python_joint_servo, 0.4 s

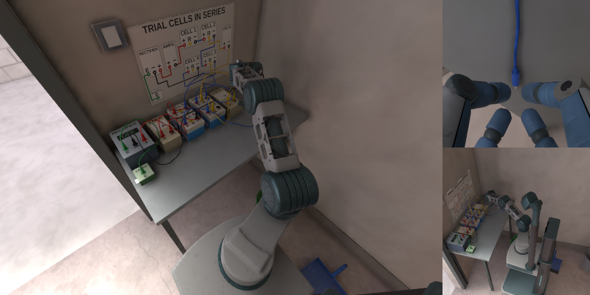R joints 74 -54 53 59 58 59 2, 478 -480 75, -21 -39 -90, 30 -90 32, 24, tips 0 -21 157, 21 0 157, 0 22 158, -21 0 157. Torso joints 528. Base. Head -34 50. Camera 4 120 695, 53 -36 -77, -56 -83 0
arm.servo_j([1.290, -0.948, 0.918, 1.036, 1.016, 1.033, 0.035])
arm.gripper.move(0.024)
arm.move_thumb(0.000, -0.021, 0.157)
arm.move_index(0.021, 0.000, 0.157)
arm.move_middle(0.000, 0.022, 0.158)
arm.move_ring(-0.021, 0.000, 0.157)
torso.move(0.528)
base.move(0.000, 0.000, 0.000)
head.move(-0.592, 0.873)

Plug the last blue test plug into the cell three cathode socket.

arm.servo_j([1.334, -0.961, 0.960, 0.992, 1.004, 1.027, 0.009])
arm.move_ring(-0.022, 0.000, 0.157)
